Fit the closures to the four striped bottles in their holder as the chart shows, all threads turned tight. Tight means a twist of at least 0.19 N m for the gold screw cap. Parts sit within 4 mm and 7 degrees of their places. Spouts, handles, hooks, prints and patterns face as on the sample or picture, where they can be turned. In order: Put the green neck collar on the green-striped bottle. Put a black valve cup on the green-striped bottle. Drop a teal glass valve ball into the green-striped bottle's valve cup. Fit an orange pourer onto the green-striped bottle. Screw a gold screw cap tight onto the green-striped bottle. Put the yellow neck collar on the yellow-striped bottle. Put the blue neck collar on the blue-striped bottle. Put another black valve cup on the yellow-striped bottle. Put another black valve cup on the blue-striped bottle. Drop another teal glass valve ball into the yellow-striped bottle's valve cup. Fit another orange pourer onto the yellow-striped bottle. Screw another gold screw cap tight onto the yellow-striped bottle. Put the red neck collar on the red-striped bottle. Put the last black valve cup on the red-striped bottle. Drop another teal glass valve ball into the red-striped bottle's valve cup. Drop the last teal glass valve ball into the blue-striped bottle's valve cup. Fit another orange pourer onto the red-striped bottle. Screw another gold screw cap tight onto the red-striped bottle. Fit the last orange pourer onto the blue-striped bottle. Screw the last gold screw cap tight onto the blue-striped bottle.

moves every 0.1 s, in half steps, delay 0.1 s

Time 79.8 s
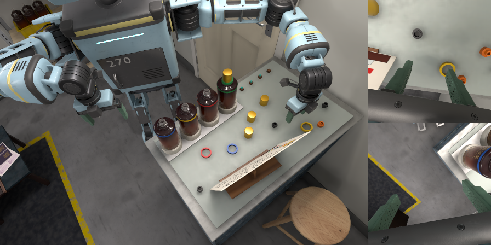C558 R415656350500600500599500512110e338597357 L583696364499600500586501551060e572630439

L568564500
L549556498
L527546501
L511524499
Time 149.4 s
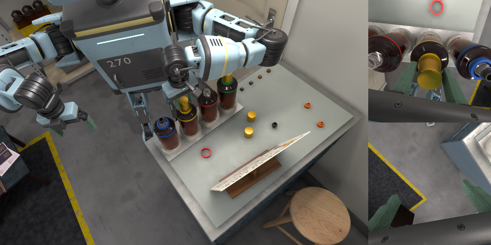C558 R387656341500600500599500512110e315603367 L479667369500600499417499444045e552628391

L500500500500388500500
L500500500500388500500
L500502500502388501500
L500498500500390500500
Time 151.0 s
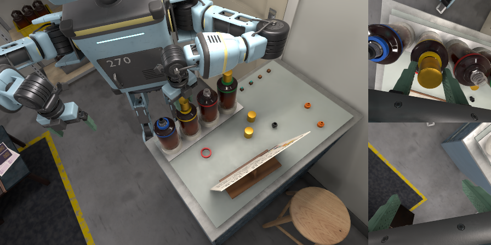C558 R387656341500600500599500512110e315603367 L479667369500600500571500571045e553621392

L500500500500424500500
L500500500500460500500
L500500500500486500500
hold
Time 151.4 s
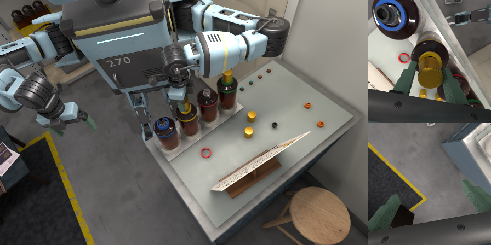C558 R387656341500600500599500512110e315603367 L479667369500600499522501598045e553620392

hold
L500500500500500500460
L500500500500500500460
L500500500500500500460
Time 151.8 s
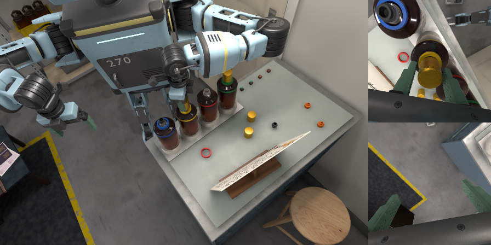C558 R387656341500600500599500512110e315603367 L479667369500600500520500598044e553620392

L500500500500500500490
L500500500500500500490
L500500500500500500490
hold
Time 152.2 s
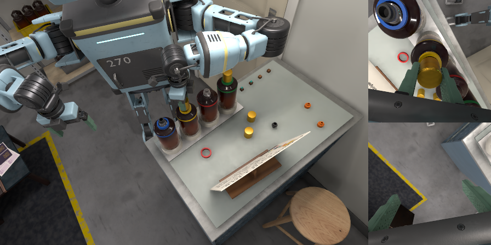C558 R387656341500600500599500512110e315603367 L479667370500600499520501598035e553620392

hold
hold
hold
L501502498500516500500
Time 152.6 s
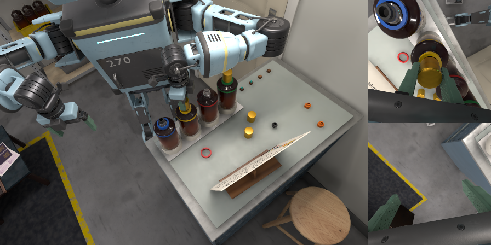C558 R387656341500600500599500512110e315603367 L479667370500600499520501598035e553620392

L501506498500536500500
L500506500500568500500
L500506500500596500500e501504498
L500506500500610500500
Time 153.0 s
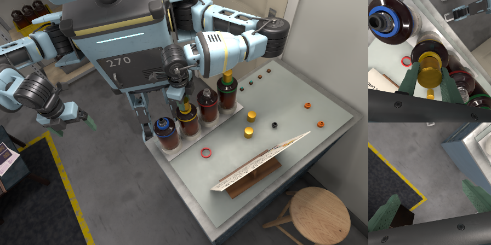C558 R387656341500600500599500512110e315603367 L479667369500600499538501593035e553621392

L500506500500614500500
L500506500500614500500
L500506500500614500500
L500506500500612500500e500506500
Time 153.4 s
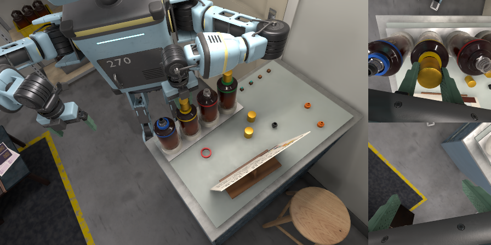C558 R387656341500600500599500512110e315603367 L479667369500600499596500527035e553623392

L500506500500614500500
L500506500500614500500
L502506501500614500500
L503506499500614500500
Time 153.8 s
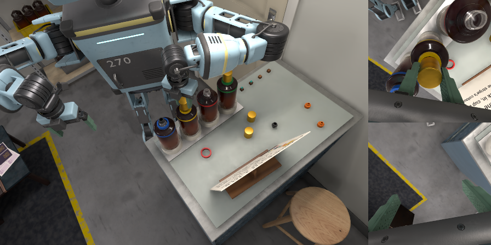C558 R387656341500600500599500512110e315603367 L479667369500600499585500447035e553624392

L503506499500614500500e500506500
L500506500500612500500
L500506500500612500500
L503506499500614500500
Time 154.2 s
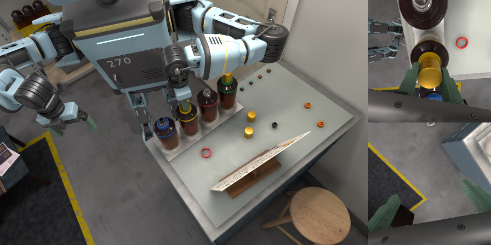C558 R387656341500600500599500512110e315603366 L479667370499600499517500402035e552626391

L503506499500614500500e499506502
L503506499500614500500
L501508498498612499500
L501508498498614499500
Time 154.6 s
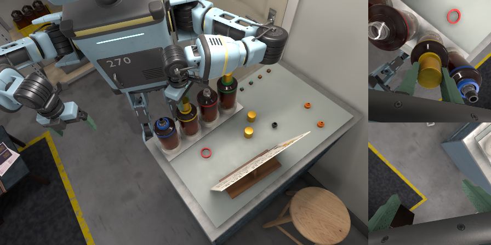C558 R387656341500600500599500512110e315603367 L479667370499600500439499421035e552627391

L501508498500614500500
L501506498500614500500e500506500
L501506498500612500500
L501506498500612500500
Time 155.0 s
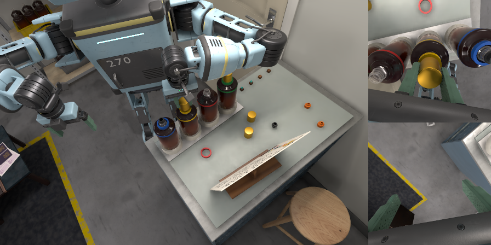C558 R387656341500600500599500512110e315603367 L479667369500600500400500493035e552629391

L500508500500612500500
L500508500499606502500
L501506498500592500510e502504501
L501506498500556500509
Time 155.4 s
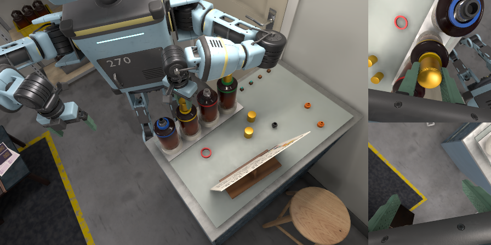C558 R387656341500600500599500512110e315603367 L479667370500600500426500567035e552631391

hold
hold
L499500502500494500500
L500500500500454500500
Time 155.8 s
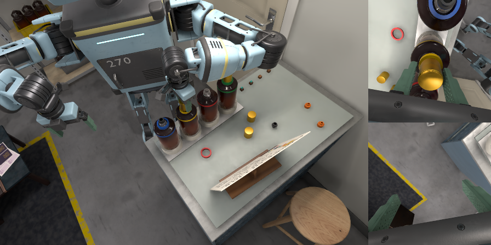C558 R387656341500600500599500512110e315603367 L479668369500600499445500583044e552631391

L500500500500412500500
L500500500500392500500
L500500500500390500500e501490503
L500500500500388500500
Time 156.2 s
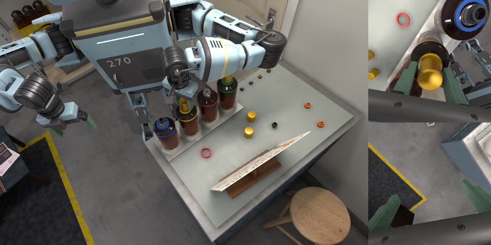C558 R387656341500600500599500512110e315603367 L479668369500600500410500543044e552631391

L500500500500388500500
L500502500500386500500
L500500500500388500500e502488501
L500498500500388500500
